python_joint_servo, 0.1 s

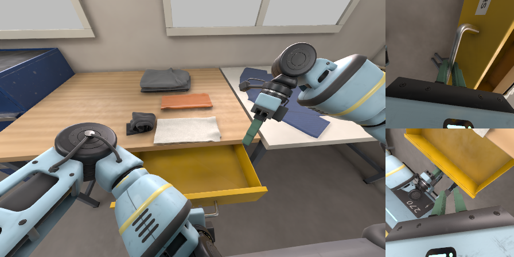R joints 112 49 -64 103 121 -100 16, 440 -187 926, -40 41 -82, 57 -59 -57, 20. L joints 115 -5 -117 128 -134 100 49, 312 -19 713, 53 1 -85, 85 0 53, 12. Torso joints 307. Base. Head -6 46. Camera 225 -8 1209, 69 -7 -72, -10 -99 0
right.servo_j([1.947, 0.851, -1.120, 1.795, 2.112, -1.752, 0.283])
right.gripper.move(0.020)
left.servo_j([2.004, -0.087, -2.040, 2.238, -2.342, 1.745, 0.856])
left.gripper.move(0.012)
torso.move(0.307)
base.move(0.000, 0.000, 0.000)
head.move(-0.101, 0.797)

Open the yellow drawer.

left.servo_j([1.995, -0.094, -2.035, 2.240, -2.320, 1.743, 0.848])
left.gripper.move(0.009)
head.move(-0.100, 0.795)
